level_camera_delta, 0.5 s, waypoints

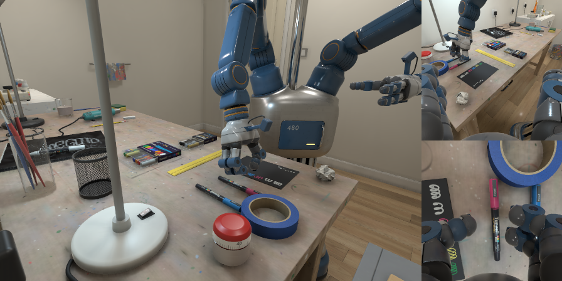R 91 244 505, 20 92 -35, -76 -8 -64, 33, tips 0 -28 108, 15 27 110, -15 27 110. L 452 72 659, -99 14 5, 4 -7 100, 115, tips 0 72 116, 15 -71 117, -15 -71 117. Camera 304, 1 33 94, 100 -2 0

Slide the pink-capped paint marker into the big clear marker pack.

R507537479507491516487t500506498i500494498m500494498 L500500500
